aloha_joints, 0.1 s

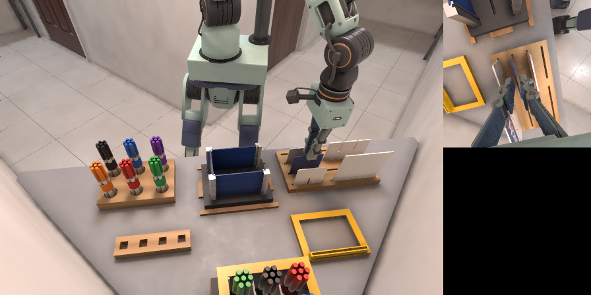R joints -24 31 19 108 -13 43 -55, 394 294 115, 0 0 -100, -97 -25 0, 13. Torso joints 361. Base. Camera 887 119 625, -68 -9 -73, -13 99 0
[-0.417, 0.539, 0.324, 1.890, -0.234, 0.751, -0.953, 0.09, 0.361, 0.000, 0.000, 0.000]

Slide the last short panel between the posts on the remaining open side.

[-0.424, 0.569, 0.313, 1.898, -0.249, 0.713, -0.942, 0.09, 0.362, 0.000, 0.000, 0.000]
